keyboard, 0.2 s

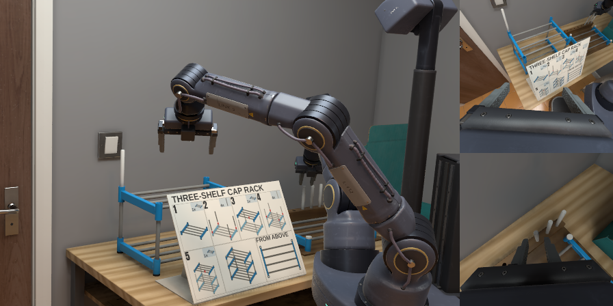R 325 503 2316, -2 80 60, 100 0 4, 32. L -93 254 1490, -5 76 65, 100 0 8, 110. Base. Camera 677, 1 17 98, 100 -6 0

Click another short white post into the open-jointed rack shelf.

R> f2 w1
